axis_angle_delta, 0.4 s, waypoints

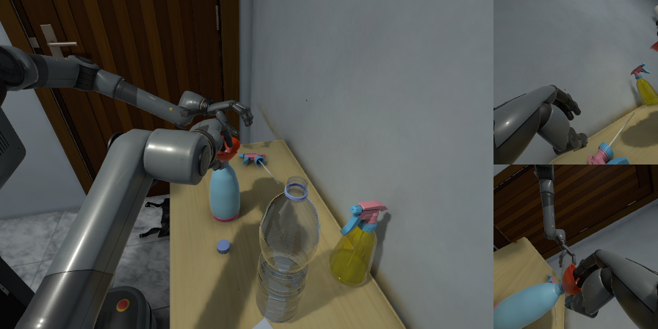R 540 25 964, 42 36 -83, 3 91 41, 26, tips 17 24 123, 25 67 125, 6 66 124, -14 67 121. L 658 322 861, 51 -59 -62, -66 18 -72, 36, tips 17 -20 123, 26 -73 125, 6 -73 124, -15 -73 121. Camera 490 -455 1302, 19 78 -60, 97 -23 1

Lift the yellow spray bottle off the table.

right position: -1.1 -1.1 3.4; rotation: 0.98 -0.21 0.02 0.5; gripper: 8.0; thumb: 0.0 -3.0 0.0; index: 0.3 2.9 0.0; middle: 0.0 3.0 0.1; ring: -0.3 2.9 0.0
left position: 0.0 0.0 0.0; gripper: 3.6; thumb: 0.0 0.0 0.0; index: 0.0 0.0 0.0; middle: 0.0 0.0 0.0; ring: 0.0 0.0 0.0
